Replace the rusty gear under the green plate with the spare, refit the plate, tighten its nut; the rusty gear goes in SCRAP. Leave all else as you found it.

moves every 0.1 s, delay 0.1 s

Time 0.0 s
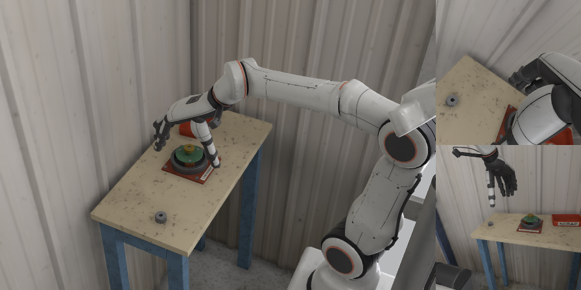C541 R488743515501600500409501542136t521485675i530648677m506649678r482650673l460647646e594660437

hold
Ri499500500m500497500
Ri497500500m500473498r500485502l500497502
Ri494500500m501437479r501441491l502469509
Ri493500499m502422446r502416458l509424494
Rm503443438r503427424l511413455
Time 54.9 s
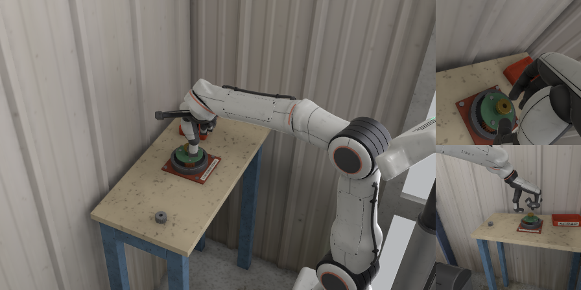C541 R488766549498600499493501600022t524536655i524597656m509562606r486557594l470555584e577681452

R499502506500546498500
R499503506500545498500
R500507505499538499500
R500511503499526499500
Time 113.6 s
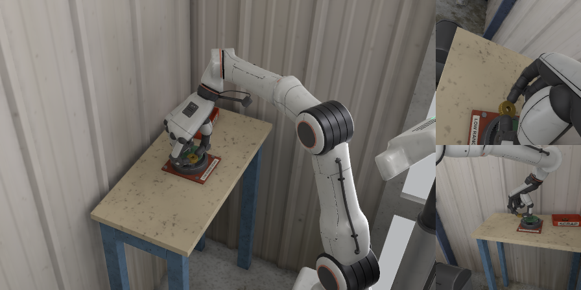C541 R489770541500600500429500430012t524542654i525588656m509563589r486560580l469560572e564690478

R495495529500479499500
R496500522500484499500
R497502514500490499500
R499501505
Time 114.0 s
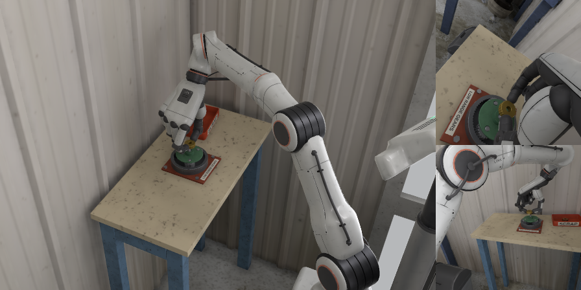C541 R486769553500600500452500412013t524542654i525588656m509564589r485561579l469560572e553705497

R500500500
hold
hold
R500503500
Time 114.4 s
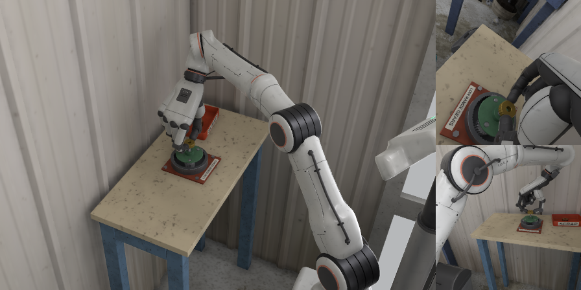C541 R486769553501600500453500412013t524542654i525588656m509564589r485561579l469560572e552705497

R500508500
R500510499
R501508499
R501505499
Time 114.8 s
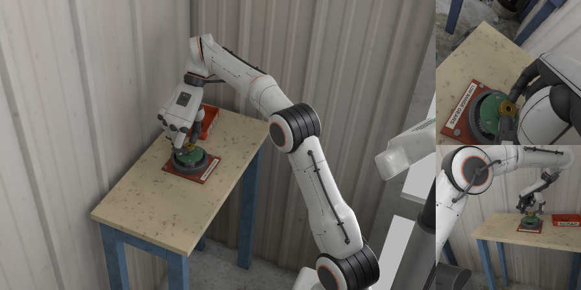C541 R486773553501600500453500412012t524542654i525588656m509564589r485561579l469560572e552706498

hold
hold
R501501500500511500500t502512496i501489496
R501501501500525500500t502514495i502488495
R502501501500536500500
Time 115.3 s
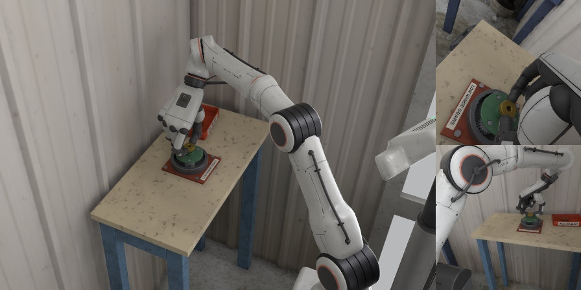C541 R486773553501600500447501415013t524542654i525587655m509564589r485561579l469560572e553704497

R502501501501542501500
R502501500501545501500
R503500500501546501500
R503500500502543502500
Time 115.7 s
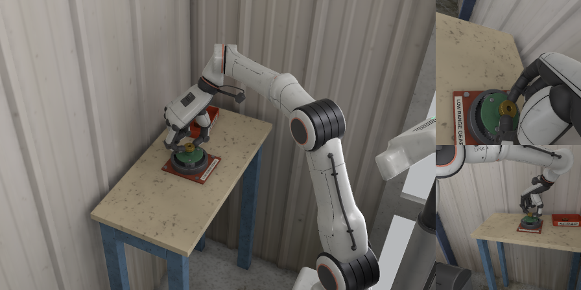C541 R486773554502600498408501460012t524542654i526587655m509564589r485561579l469560572e563692484

R503500499502539501500
R502500499502537501500
R502500499502532501500
R502500498502527501500
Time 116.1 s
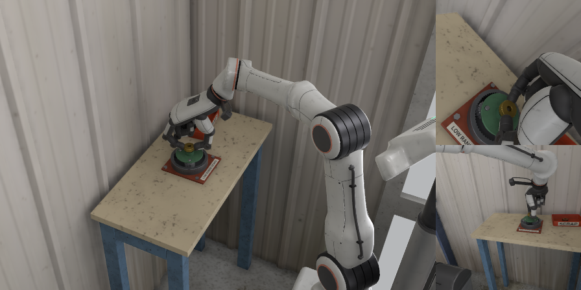C541 R487773554501600498402501520012t523542654i526587655m509564589r485561579l469560572e572684468

R502500499501526500500
R502500499501526499500
R501500498501524499500
R501500498501522500500
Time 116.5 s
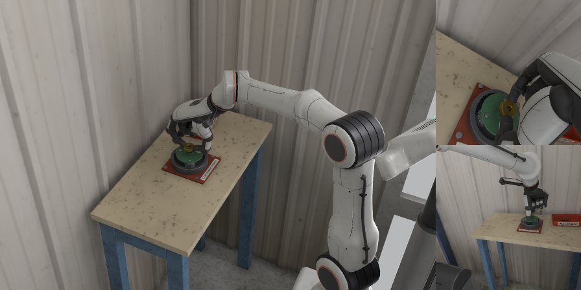C541 R487773554500600498421501561012t523542654i526588656m509564589r485561579l469560572e576682457

R501500498501522500500
R501500498501522500500
R501500498501522499500
R501500498500523499500
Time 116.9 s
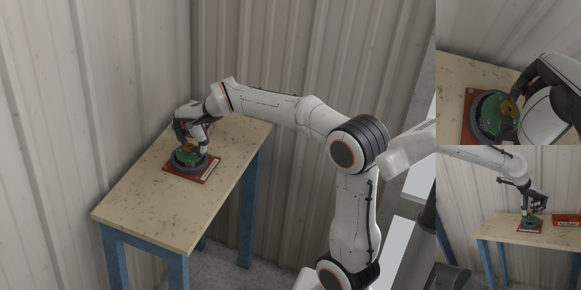C541 R488773554499600499442501581012t523542654i526588656m509564589r485561579l469560572e577681455

R500500498500524499500
R500500498501525499500
R500500498501529499500
R500500498500535500500
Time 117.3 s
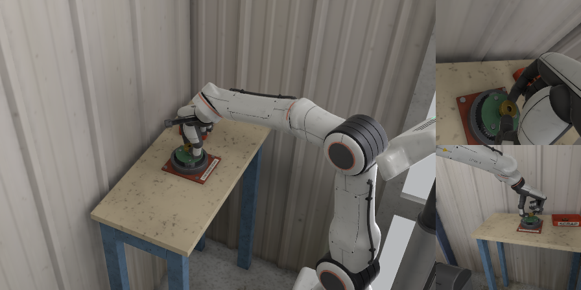C541 R488773554499600499474501597012t523543654i526588656m509564589r485561579l469560572e575682455

R500500498500540500500
R500500498500544499500
R500500498500545498500t504513496i502487494
R499500498499540499500
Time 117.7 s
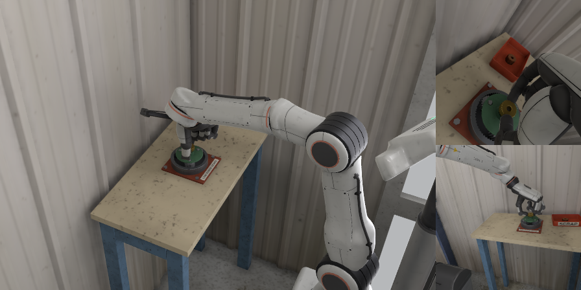C541 R488773553498600500540501592012t523542654i526588656m509564589r485561579l469560572e560686463

R499500498499530499500
R499500499499517499500
hold
R500500499500501499500
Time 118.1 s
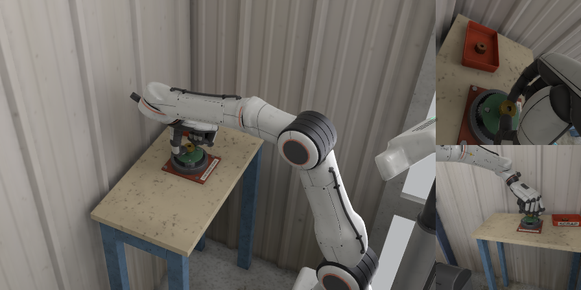C541 R488773553499600500571501570012t524543654i525588656m509564589r485561579l469560572e553690467

hold
hold
R500500499499499500500t502509497i502490496
Rt501503499i501496499
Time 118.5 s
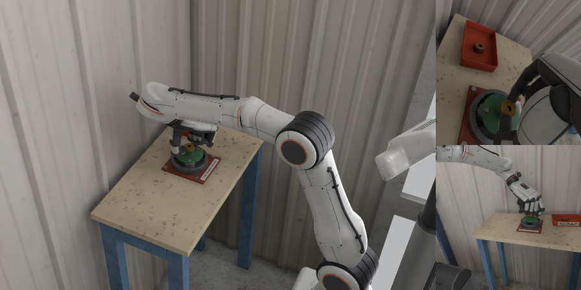C541 R488773553499600500571500570012t524543654i525588656m509564589r485561579l469560572e553690467

R500500500500498500500t500499500i500501500
R499500500500496500500t500499500
R500500500500487500500t500498500i500502500
R501500500500476500500t500498500i500502500
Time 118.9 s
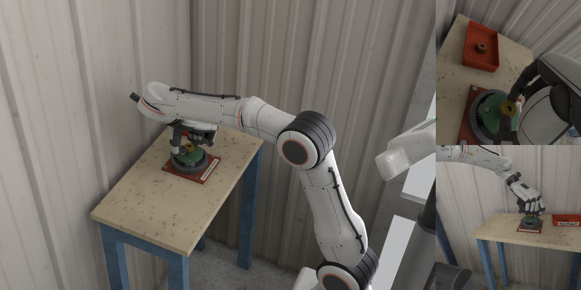C541 R488773553499600500569501573014t524541654i525590656m509564589r485561579l469560572e553689467

R501499500500465500500t499494500i499506500m500499503r500499502l500499502
R501499500501458500500i498506500m500499508r500500505l500500504
R501499501501455501500t500497500m500499508r500499506l500498505
R501498501501456501500i500501500m500500509r501495506l501497508
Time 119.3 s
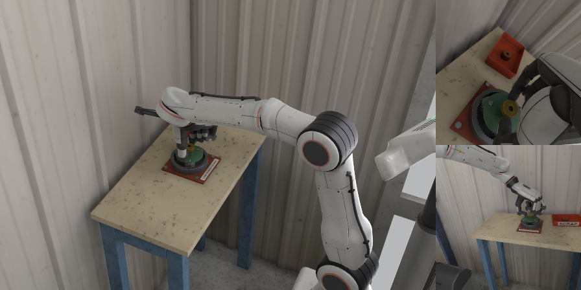C541 R488774553501600499526501597021t524536654i524596656m509563592r486560582l468559574e565684460

R501498500501462501500t500501500m500500508r500497507l501498505
R501498500501470502500m500499507r500500505l501500504
R501499501500476502500m500499505r500501505l501500502
R501498501500477501500r500500503l501500502
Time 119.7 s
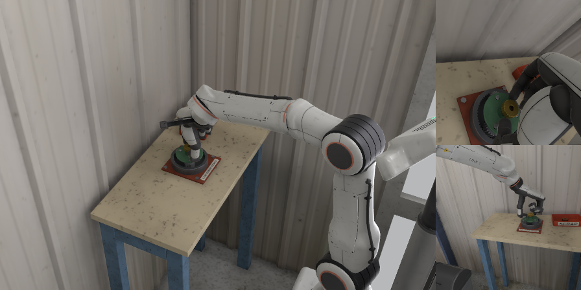C541 R488774553501600499465501594022t524536654i524597656m509562603r486558590l469557581e575682455

R501499501500477501500
R501499501500478501500r500499502l500499502
R501499501500478501500
R501499501500478501500r500500501
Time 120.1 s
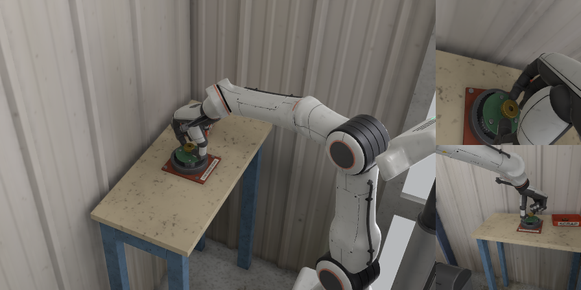C541 R488774553501600499438501579021t524536654i524597656m509562605r486557593l470557583e576682455

R500500501500478501500
R500500501499477501500l501500500
R500499501499476501500
R500499500499475501500
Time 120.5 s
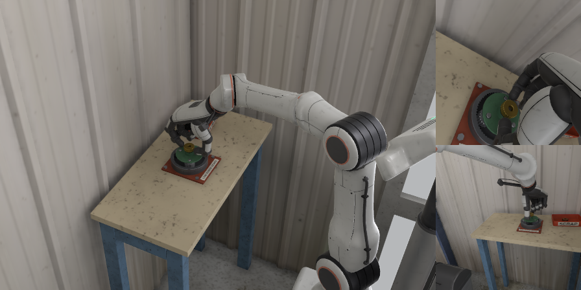C541 R487774554501600500415501553021t524537654i524597656m509562605r486557594l469556584e575682459

R500499500500474501500
R500500500499470500500
R499500500499466500500
R499500500499462500500
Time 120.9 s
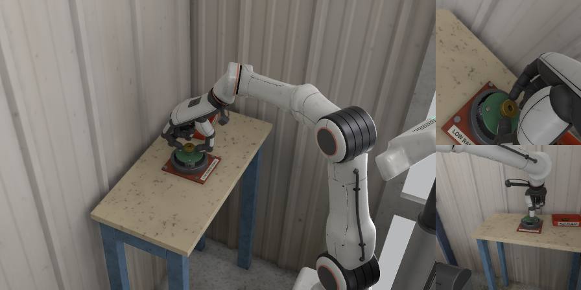C541 R487774554501600500401501515021t524537654i524597656m509562605r486557594l470556584e572684467

R500500499499458500500
R500500499498454499500
R500500499498454499500
R499500499498457499500
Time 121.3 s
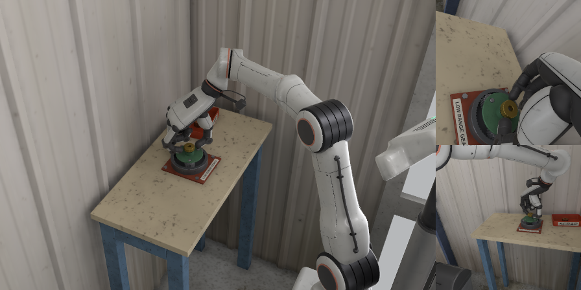C541 R487774554500600502412501453021t524537654i524597656m509562605r486557594l470556584e563692484

R500500499498463499500
R500501499498473498500
R500500499499486498500
hold
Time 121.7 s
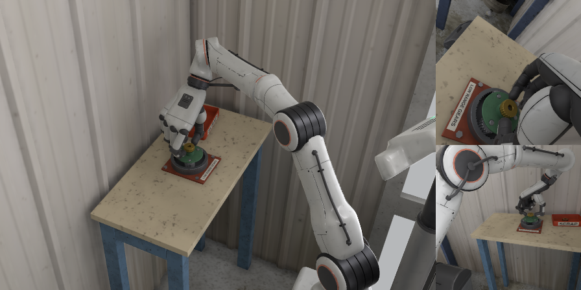C541 R486774554500600501452501412021t524537654i524597656m509562605r486557594l470556584e552705497

R501499499499499499500
hold
hold
Rt500503500i500497500
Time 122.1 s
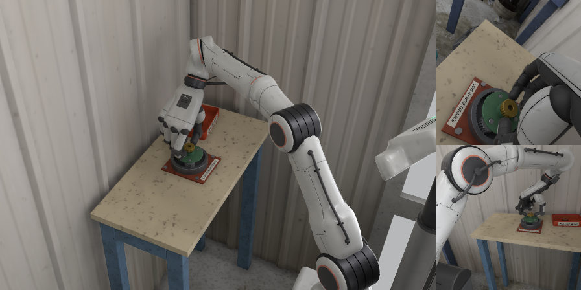C541 R486774553500600500453500411021t524537654i524597656m509562605r486557594l470556584e552706498

Rt501509500i501491500
Rt500501500i500499500
Rt501506498i501495498m500500498r500500498l500500498
Rt501513495i502489494m500500496r500500496l500500496
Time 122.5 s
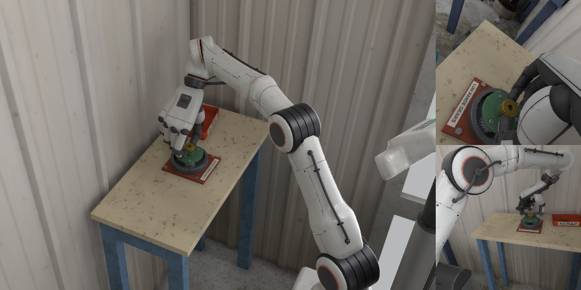C541 R486774553501600500453500412015t524540655i525592656m509562605r486557594l470556584e552706498

Rt502522491i503479490m500500495r500500496l501500496
Rt502521491m500500495r500500496l501501496
Rt503522491i504481491m500500495r500500496l501501496
R500498499500503500500t502517494i503485494m500500496r500500496
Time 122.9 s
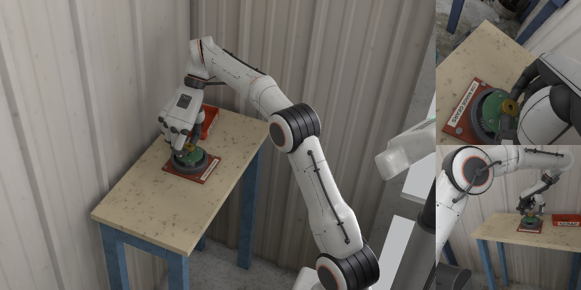C541 R486774554501600500453500412010t524544653i525589655m509562598r486557588l470557579e552706498

R500498499500514500500t502513496i502489496m500500496r500501496l500501497
R501499499500525500500t502514494i502487495m500500496r500501496l500501497
R501499499501536500500t502517493i502484493m500500496r500501496l500501497
R501499499501543501500t502521491i503481491m500500496r499501496l500501497
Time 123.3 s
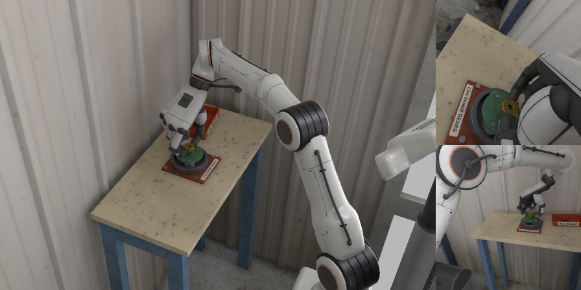C541 R486774554502600499432501427010t524544654i526589655m509562594r486558584l470558575e555702495

R501499499501545502500t502522490i503480490m500501497
R502499499501545502500i504481491m500501497r499502498l500501498
R502499499502543501500m500502498
R501499499502539501500
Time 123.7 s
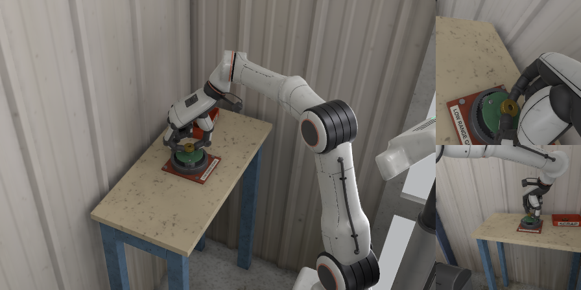C541 R487774554502600498400501493010t524544654i526589655m509563589r486559580l469559572e568687475

R501498498502537501500r500502499
R501498498502532501500
R500498498502528500500
R500499499501526500500
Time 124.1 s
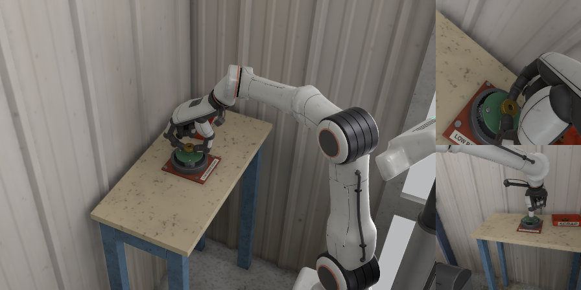C541 R488774554500600498407501537011t523544654i527589655m509564589r486561580l469559572e573683464

R500499499501524500500
R500498499501523500500
R500499499501522499500
R500498499501522499500t505521490
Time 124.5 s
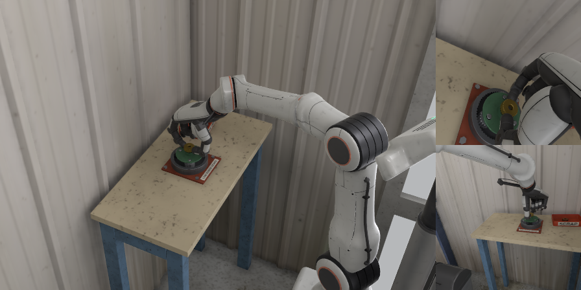C541 R488774554499600498426501568011t523544654i527589655m509564589r486561580l469559572e576682457

R500498499501522499500
R500499499501523499500
R499498498501523500500
R499498498501524500500
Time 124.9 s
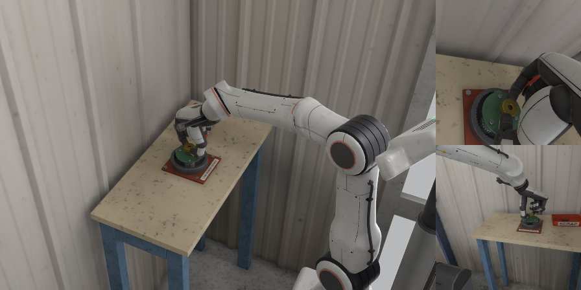C541 R488774553499600498453501588011t524544654i527589655m509564589r486561580l469559572e576681455

R499498499500524499500
R499498499500527499500
R499498499501535499500
R499498499500540499500
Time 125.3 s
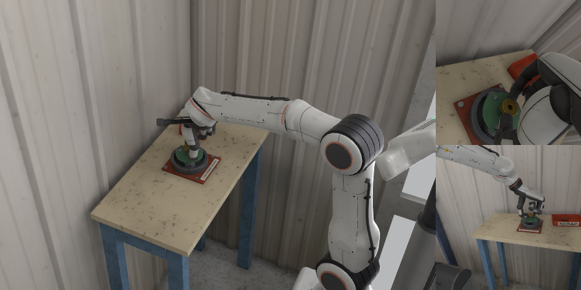C541 R488774553498600499492501600011t525544654i526589656m509564589r486561580l469559572e574682455

R499498499500544499500
R499498499500545499500
R499498499499539498500
R499498499499530499500
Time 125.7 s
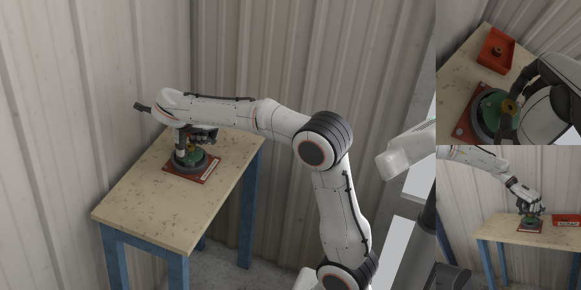C541 R488774552498600500555501584011t525544654i526589656m509564589r486561580l469559572e560686463

R499499500499517499500
hold
R500498500
hold
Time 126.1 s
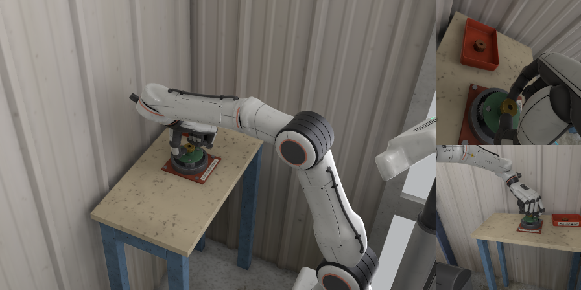C541 R488774552499600500571501570011t525544654i526589656m509564589r486561580l469559572e552690468

Rt503516493i502485493
Rt501506498i500494498
R500498500500499500500t500499500i500500501
R500498500500498500500t500499500i500501500
R500499500500496500500t500498499i500501499
R501499500500487500500t500498499i500502499
R501499501500476500500t499495501i499505500m500499503r500499502l500499502
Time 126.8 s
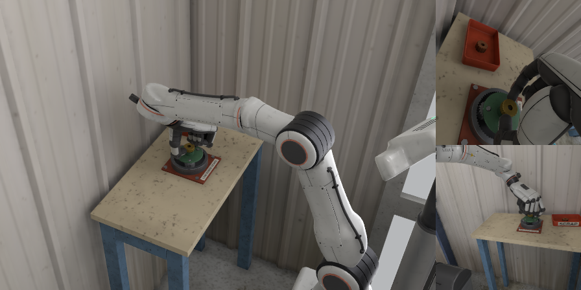C541 R488774552500600500569500573014t525542654i526591656m509564589r486561580l469559572e553690467

R501499501500465501500t499495501i498505500m500499508r500498506
R502499500500458501500m500497511r500498505l501497507
R502498500501455501500i499501500m500498510r500498509l501498505
R501498500501457501500m500500508l502497505
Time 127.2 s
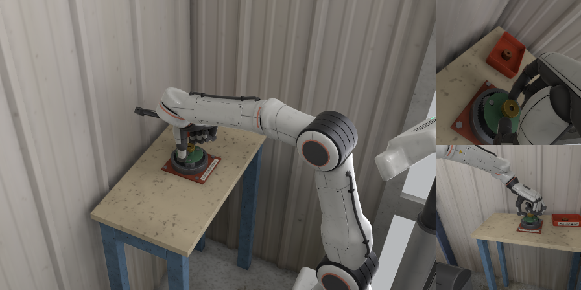C541 R488774553500600498526502597021t524537655i524597656m509562596r486559584l469558575e565684460

R501498500501462501500r500499507l501499506
R501498501501470502500m500501503r500500503
R501499501500476502500r500500503l500501504
R501499501500477501500
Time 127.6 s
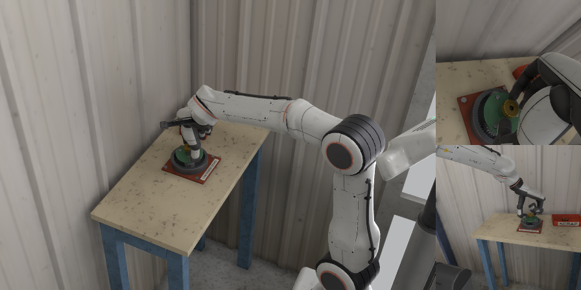C541 R487774553501600499465501594021t524536655i524597656m509562604r486558593l470555583e575682455

R501499501500477501500l500500501
R501499501500478501500
R501500501500478501500
R501500500500478501500
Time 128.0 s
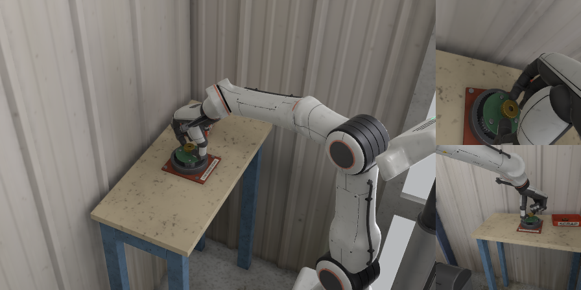C541 R487774553501600499435501576021t524536655i524597656m509562605r486557594l469555585e576682456

R501500500500479501500
R500499501499477501500m500500501
R500499501499476501500
R500500500499475501500
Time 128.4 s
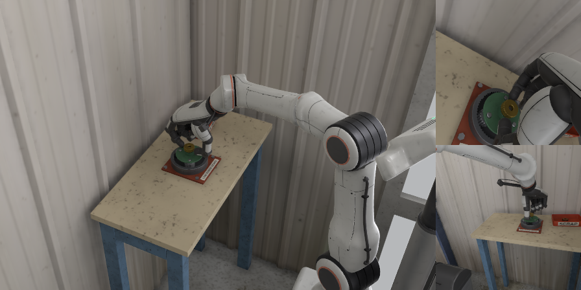C541 R487774554501600500416501553021t524536655i524597656m509562605r486557594l469555585e575682459

R500500500499474501500
R500500500499470500500
R499500500499466500500
R499500500499462500500
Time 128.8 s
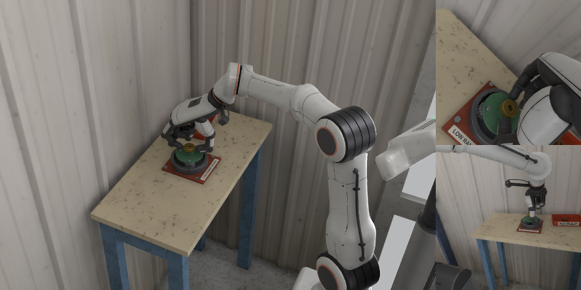C541 R487774554501600500400501508021t524536655i524597656m509562606r486557594l469555585e570686471

R500500499499458500500
R500500499498455500500
R499500499498454499500
R499501499498456499500
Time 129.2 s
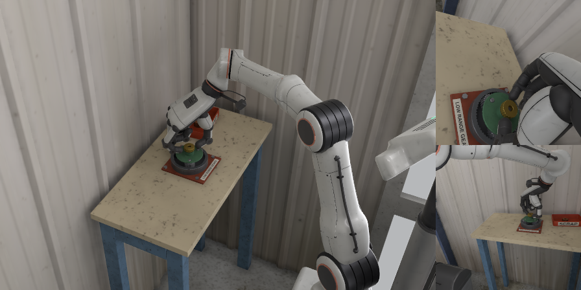C541 R487774554500600501411501454021t524536655i524597656m509562606r486557594l469555585e564692484

R499501498498463498500
R500500498499473498500
R500500498499485499500
hold
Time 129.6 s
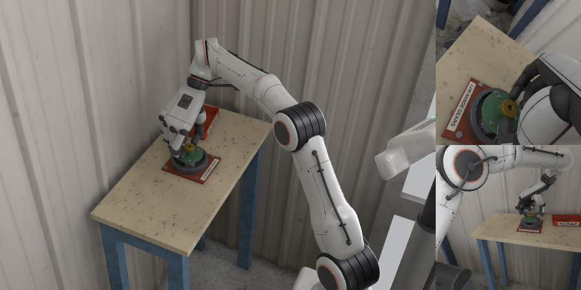C541 R486774553500600502449501414021t524536655i524597656m509562606r486557594l469555585e553704496

hold
hold
Rt501504500i500497500
Rt501509500i501492500
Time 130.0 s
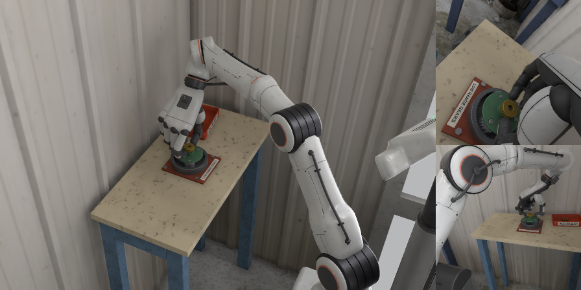C541 R486774553500600501453501412021t524536655i524597656m509562606r486557594l469555585e552705497

Rt500501500i499500500
Rt500505498i500495498m500500497r500500498l501500498
Rt501512495i502490495m500499495r500500496l501501496
Rt502521491i504480491r500500496
